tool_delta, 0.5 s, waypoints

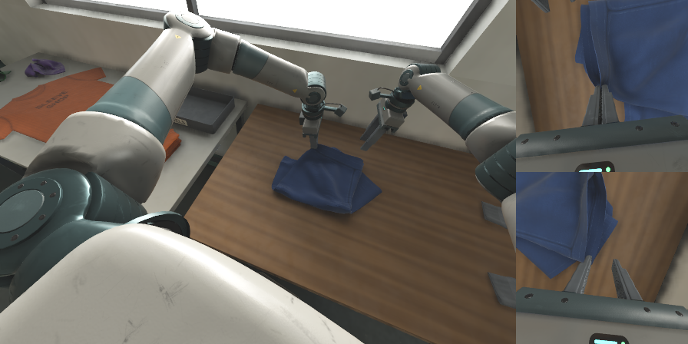R 411 533 525, -11 99 4, 26 -1 97, 44. L 222 553 534, 26 96 9, -32 18 -93, 3. Base. Head 32 54. Camera 1432, 0 81 58, 100 0 0

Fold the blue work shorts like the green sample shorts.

R543510515499503491500 L524544461512516496498 B500499500
